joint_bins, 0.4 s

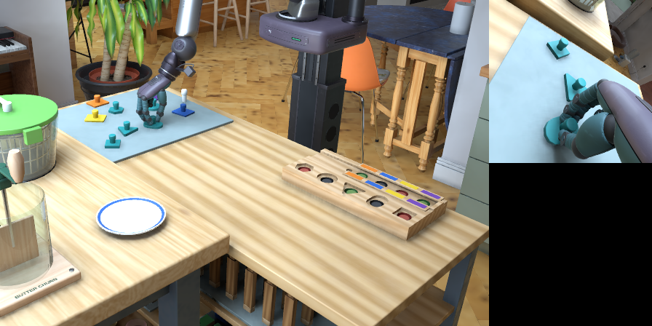R joints 35 66 29 100 -142 27 122, 588 -101 34, 0 0 -100, 97 -25 0, 9, tips 15 33 124, 24 56 126, 6 58 125, -10 40 64, -21 39 58. Torso joints 847. Base. Camera 1579 1261 751, -64 -62 -46, -71 70 4

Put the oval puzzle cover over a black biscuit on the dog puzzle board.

122 103 127 142 143 121 126 0 128 128 128 128 127 128 128 127 128 128 128 126 128 128 127 127 128 128 128
